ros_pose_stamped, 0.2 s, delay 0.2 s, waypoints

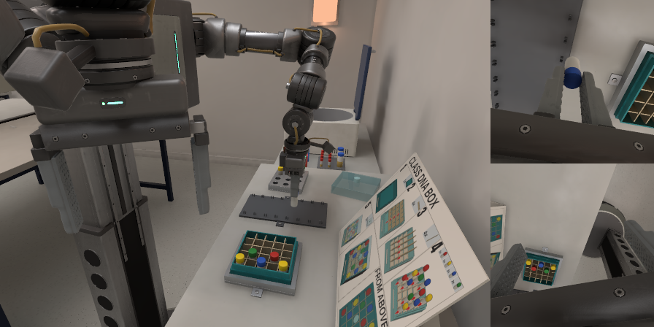R 381 -400 1240, 0 0 -100, -84 -55 0, 110. L 426 159 978, -1 0 -100, 8 -100 0, 19. Base. Camera 567 -594 1391, -33 86 -39, 94 35 -3
right_pose: {position: {x: 0.3810, y: -0.3998, z: 1.2404}, orientation: {x: -0.880, y: 0.475, z: -0.001, w: 0.001}}
right_gripper: {position: 0.1100}
left_pose: {position: {x: 0.4264, y: 0.1591, z: 0.9782}, orientation: {x: -0.999, y: -0.041, z: 0.003, w: 0.001}}
left_gripper: {position: 0.0189}
base: {forward: 0.0000, left: 0.0000, turn_left: 0.000}

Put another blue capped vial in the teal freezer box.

right_pose: {position: {x: 0.3805, y: -0.3997, z: 1.2403}, orientation: {x: -0.881, y: 0.474, z: -0.001, w: 0.002}}
left_pose: {position: {x: 0.4408, y: 0.0363, z: 0.9777}, orientation: {x: -0.999, y: -0.042, z: 0.000, w: 0.000}}
left_gripper: {position: 0.0138}
base: {forward: 0.0001, left: 0.0000, turn_left: -0.001}
